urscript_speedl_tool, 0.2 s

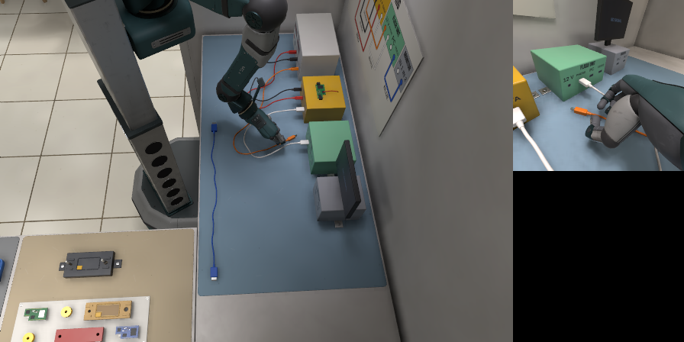R 96 1047 689, 53 83 19, 42 -5 -91, 7, tips 18 31 107, 18 63 108, 7 43 74. Base. Camera 1076, 1 88 47, 100 -1 0

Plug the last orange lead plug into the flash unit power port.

speedl(in_tool([0.023, 0.027, 0.068, 0.03, 0.01, -0.06]), a=5)
rq_move(236)
set_thumb([0.000, 0.000, 0.000])
set_index([0.000, 0.000, 0.000])
set_middle([0.000, 0.000, 0.000])
set_base([0.000, 0.000, 0.00])
